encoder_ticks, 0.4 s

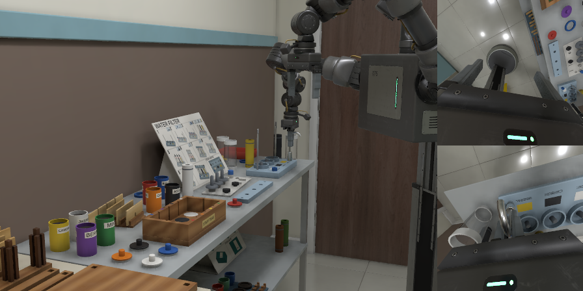R joints 109 46 107 96 57 10 -17, 186 -721 109, 0 0 -100, 59 81 0, 8. L joints 142 10 -116 105 -61 45 -160, 452 82 408, 0 0 -100, 26 -97 0, 110. Torso joints 804. Base. Camera 1064 1608 528, -22 -96 -17, -97 22 0
3290,2567,3270,3145,2700,2162,1858,8,3665,2158,728,3243,1357,2565,231,110,804,0,0,2048

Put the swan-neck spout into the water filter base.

3279,2575,3287,3135,2694,2157,1859,0,3665,2153,727,3237,1356,2568,229,110,803,0,0,2048
